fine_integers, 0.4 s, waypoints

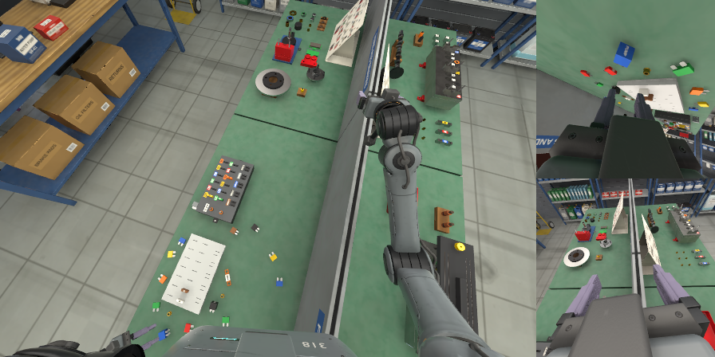R 684 -314 512, 85 -19 -49, -16 -98 9, 94. L -97 421 92, 30 -63 -72, 83 54 -13, 36. Base. Camera 216 3 973, 36 2 -93, 6 -100 0
68371,-31392,51178,25761,-1388,14901,9400,-9733,42095,9247,11129,21931,-6108,3576,0,0,0

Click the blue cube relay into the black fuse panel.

68380,-31465,51207,25749,-1389,14904,9400,-12837,42928,5049,13456,20244,-5514,3576,-6,2,0
